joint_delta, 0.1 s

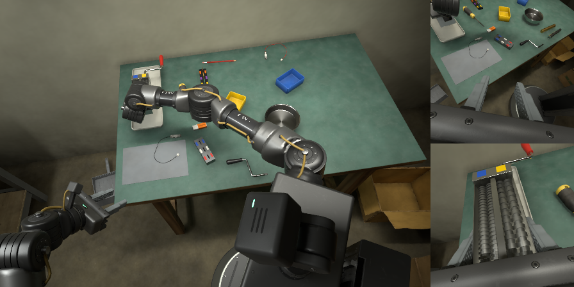R joints 80 26 -76 45 -67 -62 -28, 760 -467 101, 41 -66 -63, -86 -52 -1, 74. L joints 95 21 -71 85 -70 31 -119, 535 -11 294, -19 -71 -67, -96 27 -1, 44. Torso joints 730. Base. Camera 139 118 1059, 22 -44 -87, -93 -37 -5

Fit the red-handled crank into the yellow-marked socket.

R483479474455563500479490 L499501502504500499502500 B500500500
